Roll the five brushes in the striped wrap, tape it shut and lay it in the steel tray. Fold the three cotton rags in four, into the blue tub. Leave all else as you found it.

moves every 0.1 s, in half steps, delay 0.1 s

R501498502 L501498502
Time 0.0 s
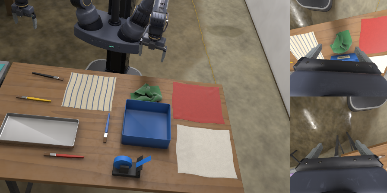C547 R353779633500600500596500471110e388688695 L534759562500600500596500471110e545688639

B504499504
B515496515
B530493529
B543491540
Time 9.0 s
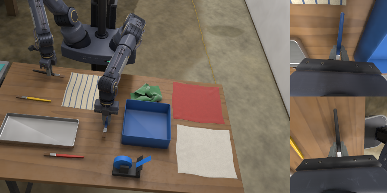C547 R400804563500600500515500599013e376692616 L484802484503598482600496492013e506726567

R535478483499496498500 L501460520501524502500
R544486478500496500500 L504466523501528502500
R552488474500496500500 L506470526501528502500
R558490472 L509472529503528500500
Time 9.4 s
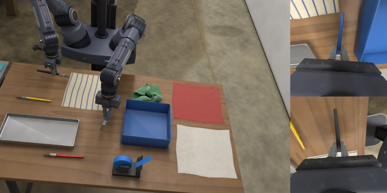C547 R409800558500600500512500599013e378693611 L484794489499599483596496473013e511719571

R562490471500496500500 L509472532503528500500
R566490467 L510474533501528502500
R566492467499496498500 L510478533501528502500
R565494468499496498500 L513482534501528502500
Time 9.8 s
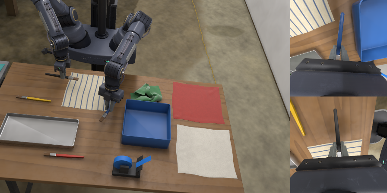C547 R423798551500600500510500600013e384696602 L486789495495599485588497453013e517713576

R563494470500496500500 L511484535501528502500
R560496472500496500500 L513488536503528500500
R556498473 L513492536503528500500e533490514
R550500473499498498500 L514496535501528502500
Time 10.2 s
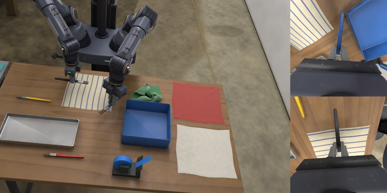C547 R436798544500600501507499600013e391699594 L489787503491599488576499435013e524708580

R549502474e527524464 L517498538501530502500
R549506474498498501500e529526463 L519498541501530502500
R548508473498498501500e533526464 L522498542501528502500
R546510474499496498500e535524467 L525498542501528502500
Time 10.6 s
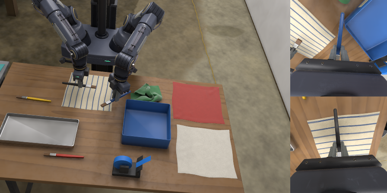C547 R447799538500600500506500600013e397704586 L493786511488599491559500420013e531705585

R543514477e535526470 L523498543501530502500
R540516479e534526471 L522498544501530502500
R534518481 L518498540503528500500
R525518486500498500500 L514498535503528500500
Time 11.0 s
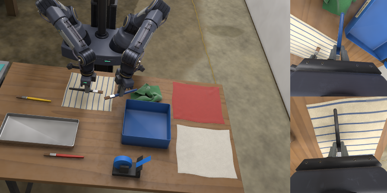C547 R456803533500600500504500600013e404709580 L498786520485599495540501408013e537703591

R516518494 L509500532501530502500
R509524498 L503504529498530501500
R504528499 L501506526498528501500
R501526502 L500510521498526501500
